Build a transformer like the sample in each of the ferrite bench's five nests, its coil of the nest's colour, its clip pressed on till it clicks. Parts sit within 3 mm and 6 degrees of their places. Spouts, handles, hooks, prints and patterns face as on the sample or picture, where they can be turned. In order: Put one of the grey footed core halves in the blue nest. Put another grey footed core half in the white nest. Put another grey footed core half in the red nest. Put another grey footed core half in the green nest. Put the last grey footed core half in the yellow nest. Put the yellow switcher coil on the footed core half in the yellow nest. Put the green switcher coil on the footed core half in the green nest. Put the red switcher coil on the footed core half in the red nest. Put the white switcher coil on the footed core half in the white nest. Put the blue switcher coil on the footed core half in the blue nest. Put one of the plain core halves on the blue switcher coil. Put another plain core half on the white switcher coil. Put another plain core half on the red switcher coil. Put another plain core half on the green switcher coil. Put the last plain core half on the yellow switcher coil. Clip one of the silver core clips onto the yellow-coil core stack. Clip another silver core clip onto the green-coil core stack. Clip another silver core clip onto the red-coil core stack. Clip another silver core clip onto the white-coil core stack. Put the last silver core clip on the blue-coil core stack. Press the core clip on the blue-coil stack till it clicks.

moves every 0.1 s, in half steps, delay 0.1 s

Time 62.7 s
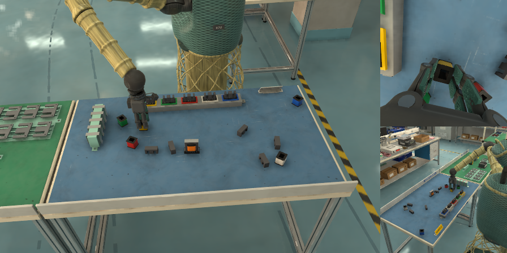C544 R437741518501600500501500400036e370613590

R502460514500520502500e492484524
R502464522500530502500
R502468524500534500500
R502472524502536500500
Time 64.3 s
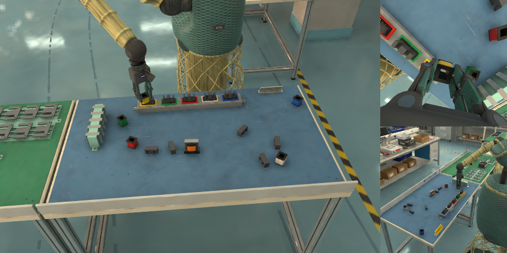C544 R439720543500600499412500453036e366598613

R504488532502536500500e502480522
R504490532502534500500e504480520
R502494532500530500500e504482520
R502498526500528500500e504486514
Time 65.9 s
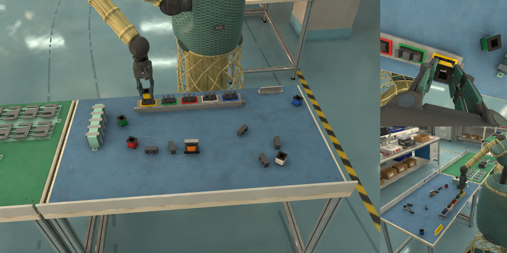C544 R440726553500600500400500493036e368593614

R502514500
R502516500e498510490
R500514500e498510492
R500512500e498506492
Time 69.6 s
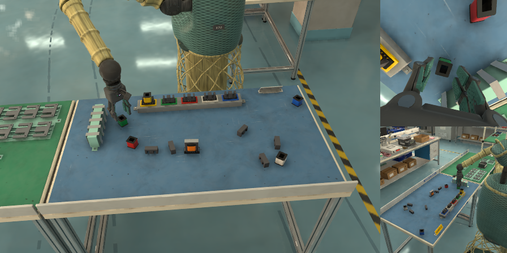C544 R412737526500600500424500435054e357614612

R500526498e498516490
R500524500
R500520502
R500510500
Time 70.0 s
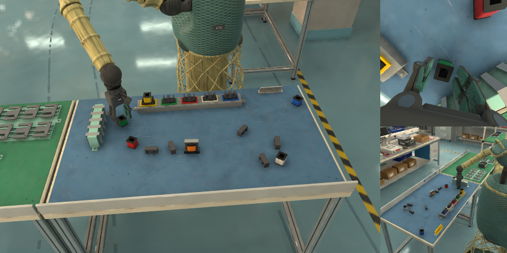C544 R411742526500600500424500435054e357616610

R502506500
hold
hold
R500498500500500500478
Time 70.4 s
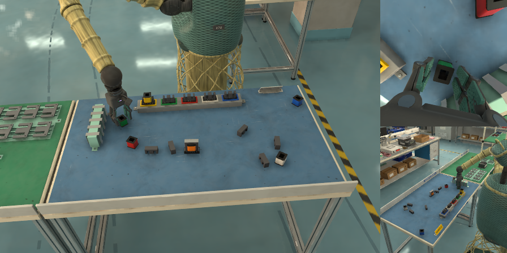C544 R411743526500600500424500435054e357616609

hold
hold
hold
R502496500
R502480500500500500495
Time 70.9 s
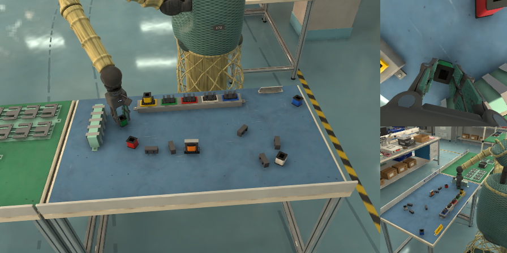C544 R411743526500600500424500435036e357616609

R504460502500502500500e496488520
R514432508500510500500e498474528
R526412516500520500500e506456532
R546410526500526500500e516444526
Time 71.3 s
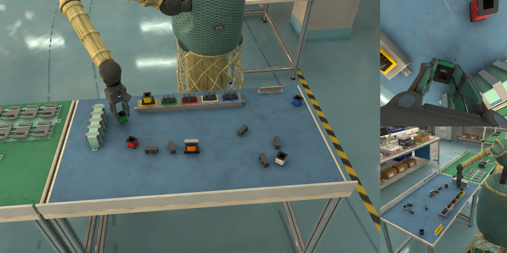C544 R413732527500600499420500440036e357610615

R566424534502528500500e522444516
R580446542502528500500e530444502
R588468548502528500500e534448490
R592484550500528498500e538452480
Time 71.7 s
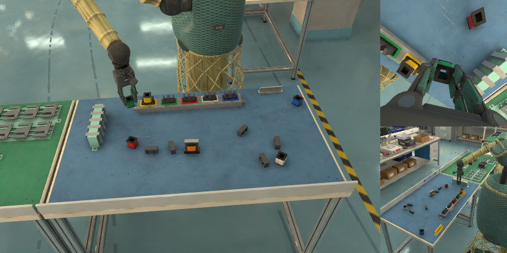C544 R430717536499600500408499460036e364598616

R596494550500528498500e542456472
R596500552500528498500e550456464
R596504552500528498500e556456458
R594510552502526498500e562460450
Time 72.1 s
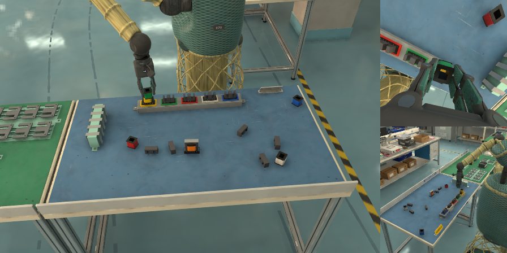C544 R448717546499600499402499478036e376587608

R588522548502524498500e566468444
R562530532500516498500e550484450
R534532518
R512520508
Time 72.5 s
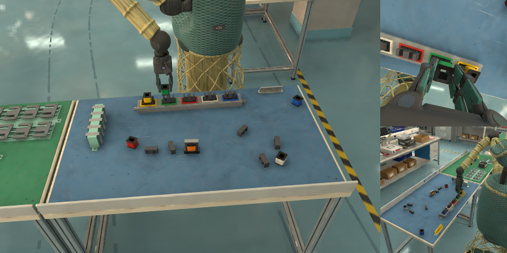C544 R464722555499600500400499492036e388582597

hold
hold
hold
R502506500500502500500
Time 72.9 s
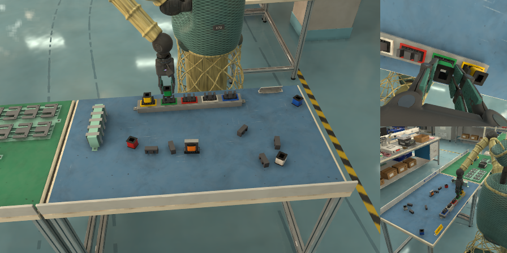C544 R464723555500600500400500492036e388582596

R502514500
R502516500
R502514500
R500514500
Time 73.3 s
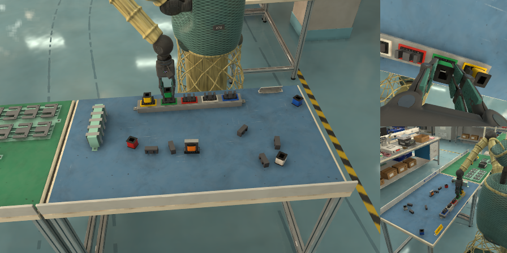C544 R465726555500600500400500493036e389583594

R500516500
R502514500
R502512500e500510490
R500510500e498510492
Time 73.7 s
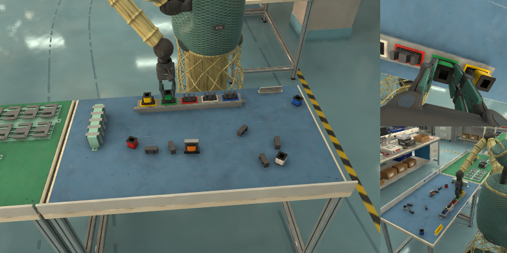C544 R465730555500600500400500493036e390584591

R500508502
hold
hold
R502502500500500500514
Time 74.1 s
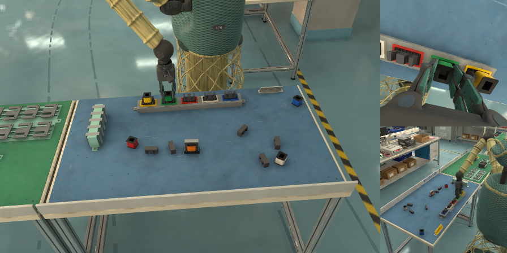C544 R464731555500600500400500493036e390585590

hold
R500500500
hold
R500488502
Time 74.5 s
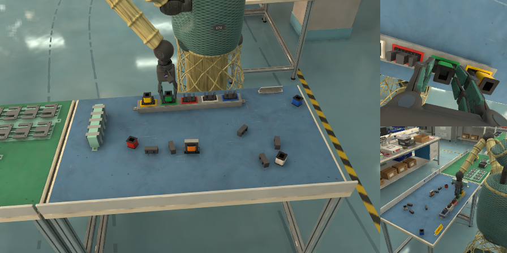C544 R464731555500600500400500493050e390585590

R502474500
R494462488500496500504
R482460468500488500500e468504532
R470472448500478500500e462520522
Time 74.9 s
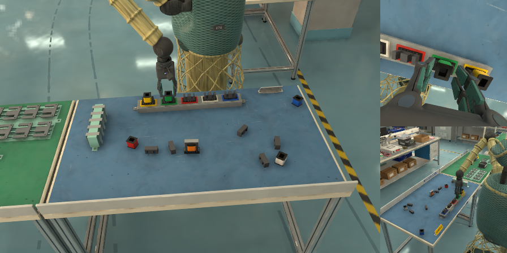C544 R463724552500600499401500489050e386584596

R462490434502470500500e466532506
R462502430502464502500e472538494
R462506430500462502500e476538490
R462508432498462500500e478536490
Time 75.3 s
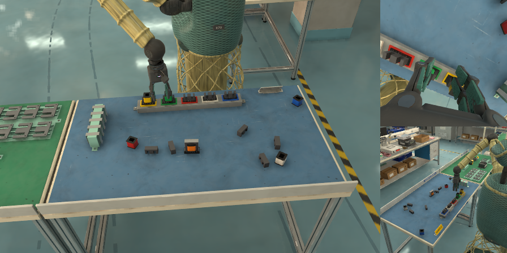C544 R455723539500600501406500467054e380592596

R460512430498462500500e482536486
R460512430498462502500e486536484
R462512430498462502500e488536482
R462512430500462500500
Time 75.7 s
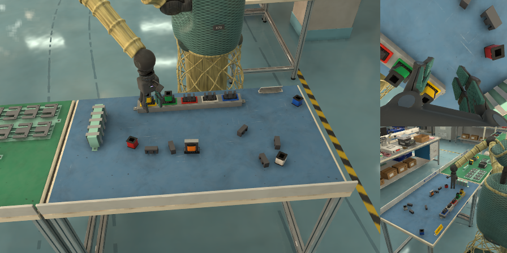C544 R446726523500600500419500441054e376600592

R462510432500462500500
R460512432498462500500
R462512430498462500500e496534478
R462514430498464502500e500534474
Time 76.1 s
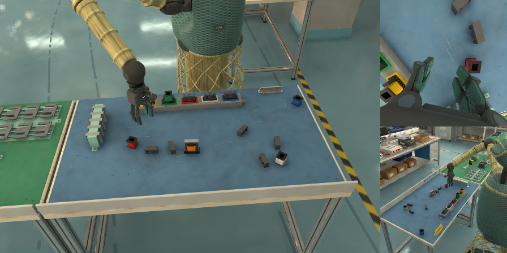C544 R437728508501600501439501420054e375608588

R462516428498464502500e504532472
R466520438498470500500
R476526456498482500500
R486522476
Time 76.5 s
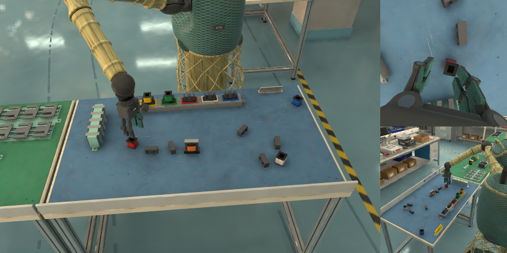C544 R429733493501600501460501408054e376614581

R496508490498498502500
hold
hold
hold
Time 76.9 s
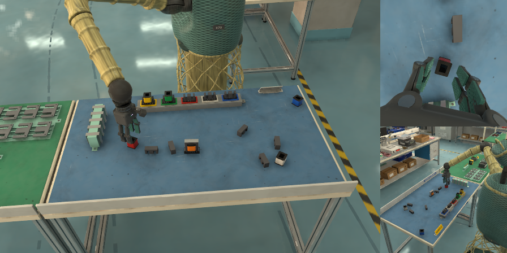C544 R428735491500600500462500408054e377614580

hold
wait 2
R500500502
hold
hold
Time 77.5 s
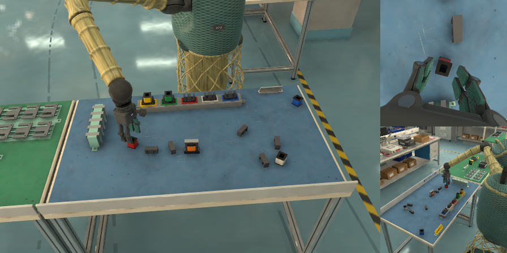C544 R428735491500600500462500408054e377614581

hold
R502510500
R502520500500502500500
R500526500
R500526500
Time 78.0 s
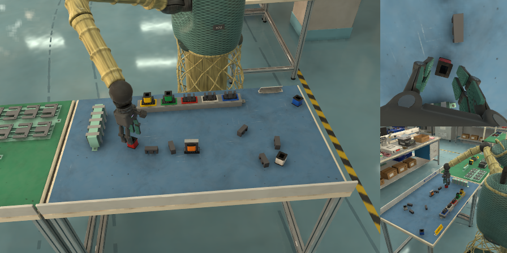C544 R428738491500600500461500408054e378616579

R502522502
R502514502
R502508500
R500504500e494510502
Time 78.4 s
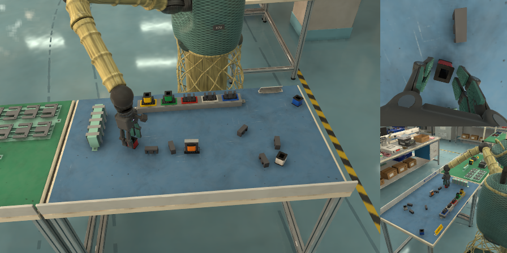C544 R428743491500600500461500408054e378617577

Re494508502
hold
hold
R504498500500500500478
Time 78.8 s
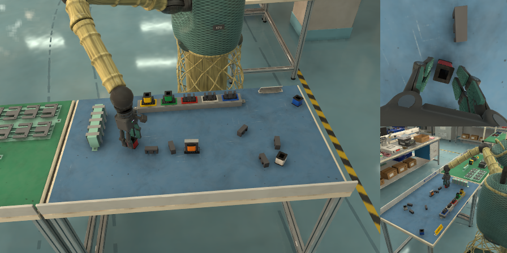C544 R428743491500600500461500408054e378618578

R502498500
hold
hold
hold
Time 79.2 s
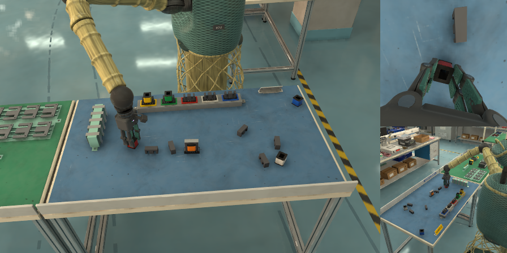C544 R428743491500600500461500408036e378618578

hold
R502490502500500500495
R504472504
R516452518500506500500
R536436540500518500500
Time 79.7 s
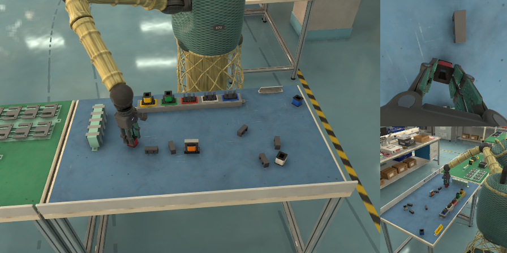C544 R430736494500600500457500410036e377615580

R554438558500528500500e500456530
R566452568500534500500e506456524
R568466572502536500500e512456518
R570474574502538500500e520454512
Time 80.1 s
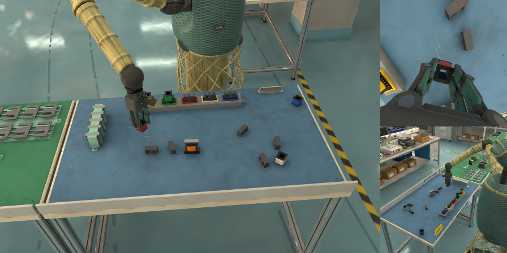C544 R442727507500600499438499421036e378604586

R572476576502538498500e526452510
R574478578502538498500e528452508
R574478578500538500500e534452506
R572478578500538500500
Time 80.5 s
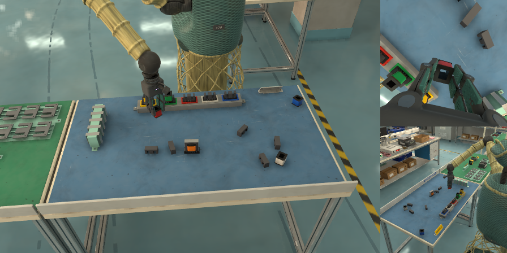C544 R458722524500600499418499442036e385593588

R572478576502538498500
R572478576502538498500e548448502
R574480576502538498500e554450498
R574484576500536498500e562448498
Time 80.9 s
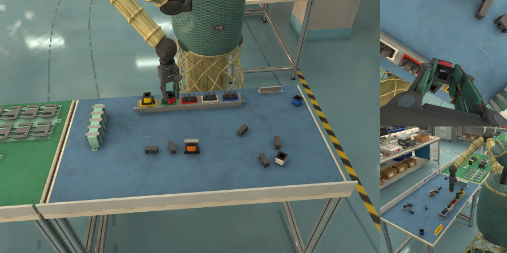C544 R473718541500600500405500468036e396581588

R572494576500534500500e572450492
R570510574502532500500e582458480
R556526558502524498500e576474472
R532536532502512498500e556492468
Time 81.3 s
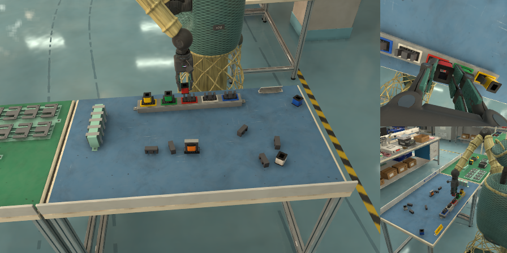C544 R487720556499600500400499491036e414571585

R512530512e530504474
R504514504e510506488
Re500502498
hold
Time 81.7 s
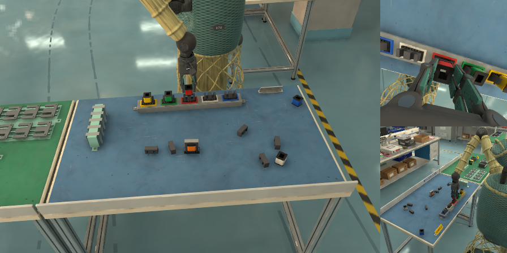C544 R489724557500600500400500492036e418572581

hold
R502506498500502500500
R502512498
R502514498
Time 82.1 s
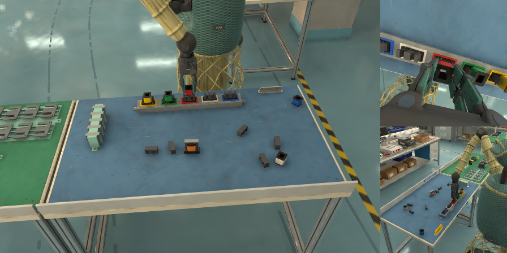C544 R489725557500600500400500493036e419572580

R502514500e510506488
R500516500e510506488
R500518500e512506486
R500524500e516508482
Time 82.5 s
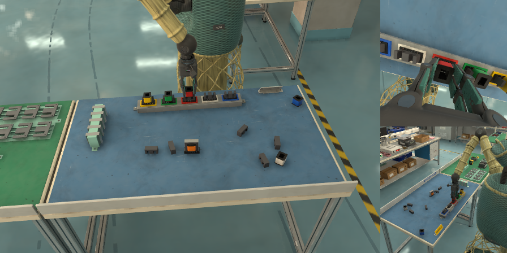C544 R489727557501600500400501493036e420573579

R500528500e520510480
R502526500500500502506e520510482
R502508500498500500504e508504494
hold
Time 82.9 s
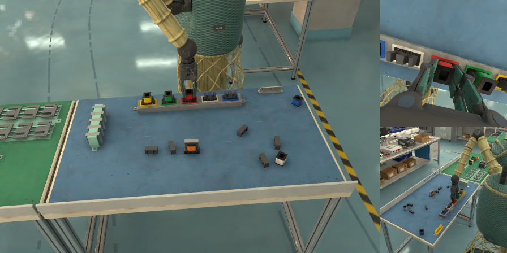C544 R489731557500600500400500493036e424574575

R500498502500500500500
hold
hold
hold
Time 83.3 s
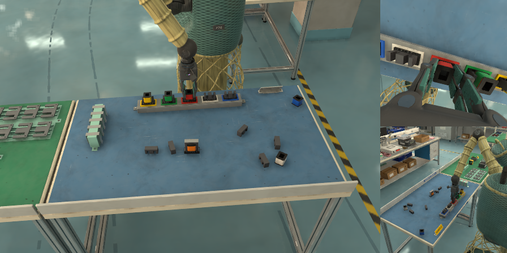C544 R489731557500600500400500493036e424574575

hold
hold
R502500500
R502502500500500500514
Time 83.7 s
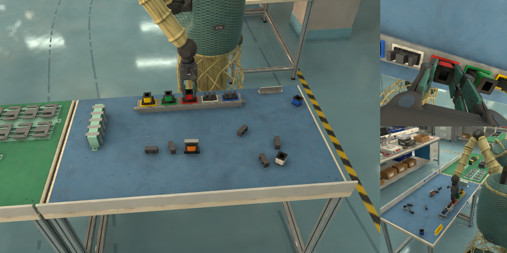C544 R489731557500600500400500493036e424574575

R500502500
hold
hold
R502496500
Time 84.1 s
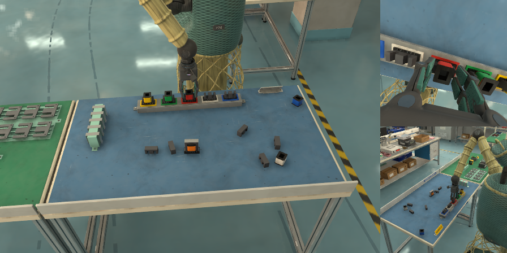C544 R489732557500600500400500493050e424574575

R502482500
R504466498500500500504
R520458484500502500500
R540460464500504500500e500498502
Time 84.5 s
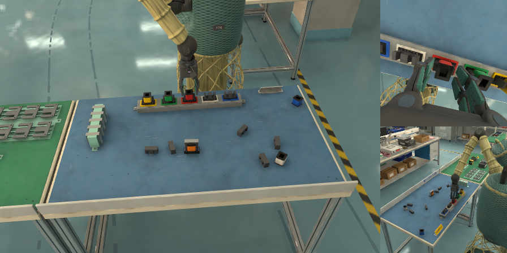C544 R491725556500600500400500494054e422572579

R560476440500508500500e526510476
R572492428500514500500e552516458
R578504424500516500500e566520450
R580508424500516498500e568522450
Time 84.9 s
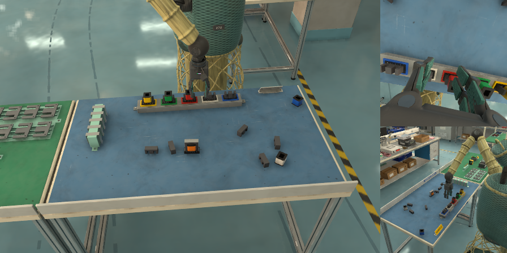C544 R506722541499600500400499503054e432575571

R580508424500516498500e568524452
R578508424498518500500e568528456
R578510424498518500500e566530458
R578508424498516498500e566532460
